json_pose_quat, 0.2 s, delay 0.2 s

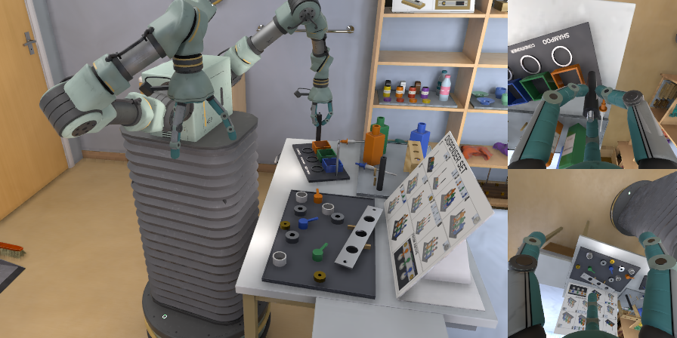R 279 -419 1175, 0 0 -100, 0 100 0, 142, tips 0 -82 147, 71 41 147, -71 41 147. L 355 407 913, 1 0 -100, -71 71 -1, 14, tips 0 14 146, 13 -7 146, -13 -8 146. Base. Camera 726 -1138 1537, -35 81 -47, 92 38 -2
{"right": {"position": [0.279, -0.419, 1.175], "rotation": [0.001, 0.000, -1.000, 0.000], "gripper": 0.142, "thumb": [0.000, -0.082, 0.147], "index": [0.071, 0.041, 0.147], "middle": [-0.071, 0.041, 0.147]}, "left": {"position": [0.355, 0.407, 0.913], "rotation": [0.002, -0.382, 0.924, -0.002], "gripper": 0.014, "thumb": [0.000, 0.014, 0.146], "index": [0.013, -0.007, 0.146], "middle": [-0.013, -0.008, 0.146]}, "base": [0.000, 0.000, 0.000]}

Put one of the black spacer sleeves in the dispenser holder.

{"right": {"position": [0.278, -0.419, 1.175]}, "left": {"position": [0.355, 0.406, 0.901], "rotation": [0.004, -0.382, 0.924, -0.002], "gripper": 0.018, "thumb": [0.000, 0.017, 0.146], "index": [0.016, -0.009, 0.146], "middle": [-0.016, -0.009, 0.147]}}
